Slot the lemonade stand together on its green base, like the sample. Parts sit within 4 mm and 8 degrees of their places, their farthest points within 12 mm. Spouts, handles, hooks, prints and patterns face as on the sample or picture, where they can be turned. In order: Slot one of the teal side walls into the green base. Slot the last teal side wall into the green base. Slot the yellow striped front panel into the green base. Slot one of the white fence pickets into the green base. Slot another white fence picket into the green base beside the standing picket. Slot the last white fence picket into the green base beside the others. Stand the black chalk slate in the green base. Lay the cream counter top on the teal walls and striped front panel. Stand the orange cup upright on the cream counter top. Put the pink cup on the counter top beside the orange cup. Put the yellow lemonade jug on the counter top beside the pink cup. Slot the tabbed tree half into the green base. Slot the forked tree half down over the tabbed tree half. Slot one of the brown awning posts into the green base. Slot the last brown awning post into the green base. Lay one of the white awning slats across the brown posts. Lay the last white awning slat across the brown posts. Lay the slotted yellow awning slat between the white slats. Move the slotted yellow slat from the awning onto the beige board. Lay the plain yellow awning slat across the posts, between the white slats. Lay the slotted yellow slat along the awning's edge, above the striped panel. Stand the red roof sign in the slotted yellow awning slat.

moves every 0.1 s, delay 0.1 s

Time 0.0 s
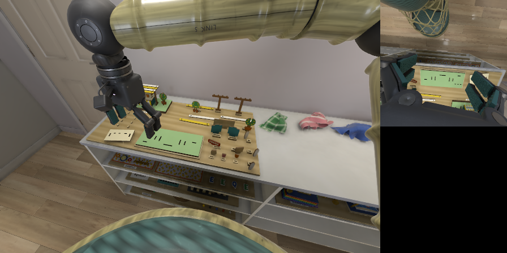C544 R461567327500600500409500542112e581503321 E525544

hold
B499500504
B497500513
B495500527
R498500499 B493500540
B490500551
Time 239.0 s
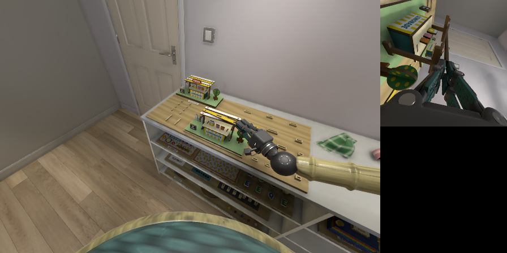C544 R558612376456500590500400500005e681572264 E509544

R501498502500499500500
R503497505500497500500
R505497508501495501500
R507498511501493501500
R508499513500492500500
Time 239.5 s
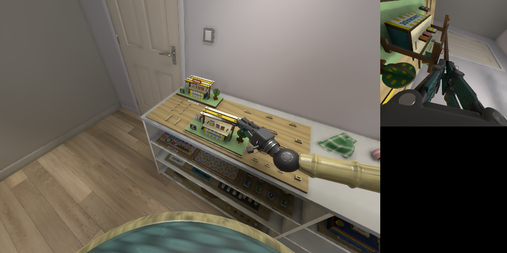C544 R560611380449500586500400500005e681572262 E509544

R508500513500491500500
R506501511500493500500
R504501508501495500500
R502501504
R500500501
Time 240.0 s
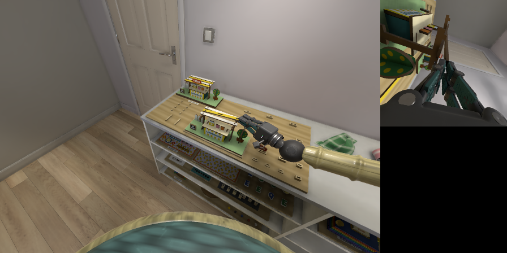C544 R563612385439500580500400500005e682574260 E509544

hold
hold
R499502500
R499505499
R499507499
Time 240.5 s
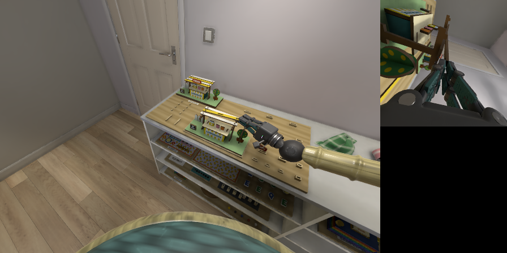C544 R563613384440500580500400500005e682575260 E509544

R499507499
R499505499499500500500
R499504500
hold
hold
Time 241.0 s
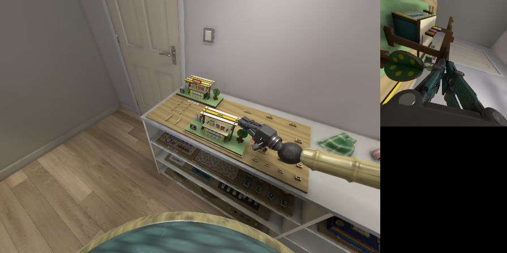C544 R563615384440500580500400501005e682576261 E509544

hold
R500500500500500499510
R500500500500500499508
hold
hold
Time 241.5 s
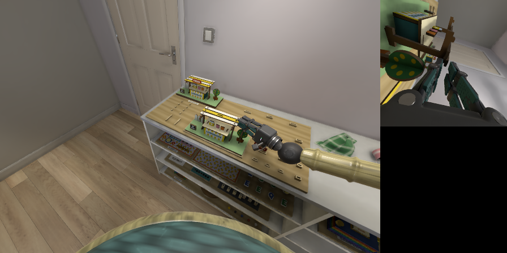C544 R563616384440501580500400501014e682576260 E509544

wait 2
R501499498
R503499496
R504499494
R504500493
R504500494
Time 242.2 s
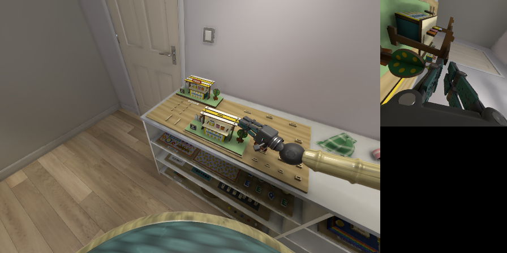C544 R565615383440501580499400501014e682576258 E509544

R503500496
hold
hold
hold
R499488500498502499519
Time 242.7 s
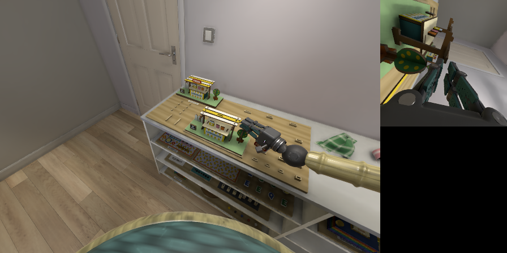C544 R566615381440501580499400501014e683576255 E509544

R499477500496505497500
R498478501494506496500e500481499
R496486502493506496500e499482504
R497491503492506496500e497477509
R497490502492507495500e496473511
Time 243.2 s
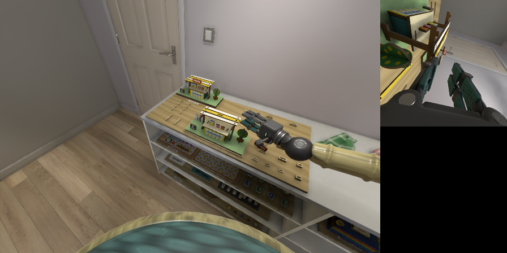C544 R565606382448513585494401512033e682566256 E509544

R496490502492507495500e496475511
R494491502491508495500e494474515
R492492505488510495500e490469524
R489493507485511494500e484458533
R486494507483512494500e477449540
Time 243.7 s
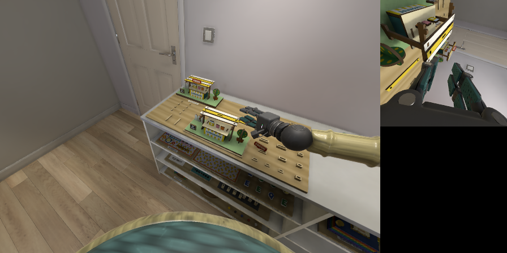C544 R563602383462531587488405529033e679555263 E509544

R484496508481515494500e469443547
R483498510478517494500e461442552
R482500511476518495500e453442552
R481500510475519496500e448443549
R480500509474519498500e446450545
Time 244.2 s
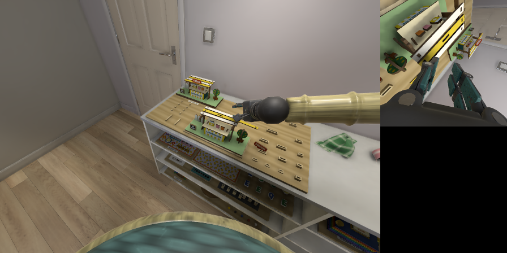C544 R555602388490566575493425565033e662526287 E509544

R479500510474519500500e448462541
R479501510474519502500e453475538
R479501510475519504500e459486536
R478502510475519506500e465497535
R477502510476519507500e469506534
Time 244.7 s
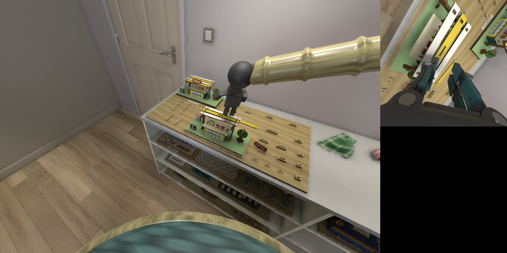C544 R543602394508595531525467591033e633509312 E509544

R476504511477518508500
R476506511480516509500
R483509508486511507500
R492510503493506504500
R498506500
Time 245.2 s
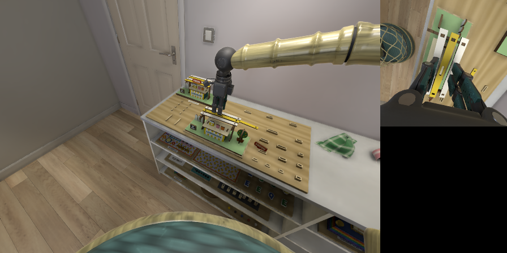C544 R534605398501600500549499587033e624515324 E509544

hold
R500500500500500500500
hold
hold
R506500496
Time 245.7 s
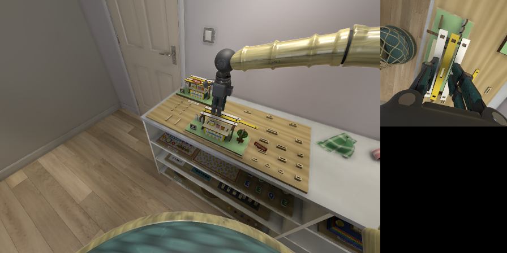C544 R533606398500600499550501587033e624516325 E509544

R512501492500501500497
R519503489
R521505488500501500494
R518507490
R512509493
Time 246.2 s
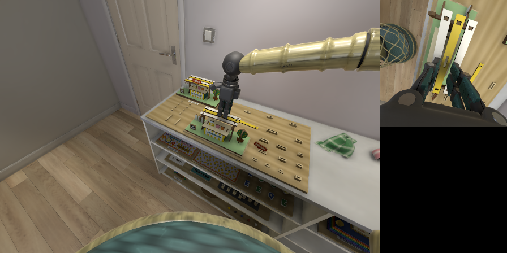C544 R542608394500600500551501586027e630517321 E509544

R506509497
R501507499
R499504499
hold
hold
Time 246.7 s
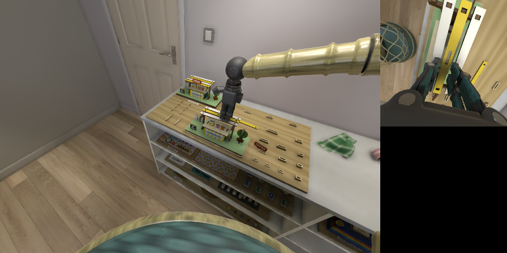C544 R544612392500600499551501586027e633518319 E509544

R500500500
R500500500500500500485
hold
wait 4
R500499500500500500490
hold
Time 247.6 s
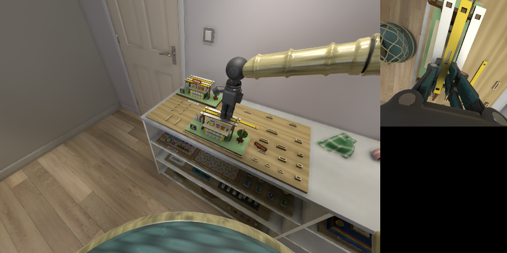C544 R544612392500600499551501586018e633518319 E509544

R499498500
R499497500
hold
hold
hold
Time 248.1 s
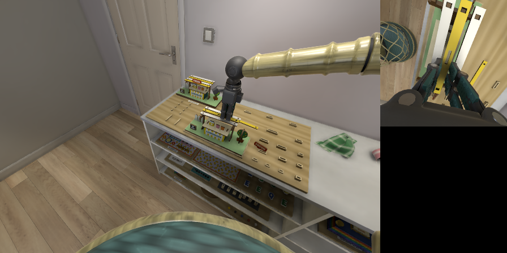C544 R544611392500600499551501586018e632518319 E509544

R500499500501500501500
R500498500
R500498500501500501500
hold
hold
hold
